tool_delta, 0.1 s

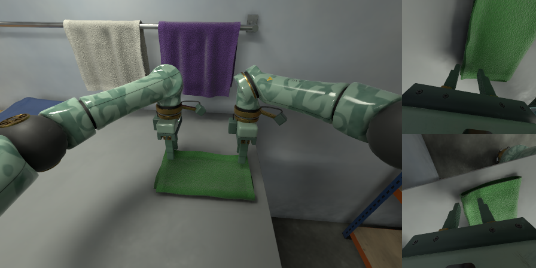R 120 395 408, 0 99 -11, -10 -11 -99, 40. L -88 397 426, -2 99 -12, -9 -12 -99, 40. Base. Head 5 38. Camera 1256, 0 62 79, 100 0 0

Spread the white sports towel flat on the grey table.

R500485498508499500500 L498484498508500500500 B500500500 E500500
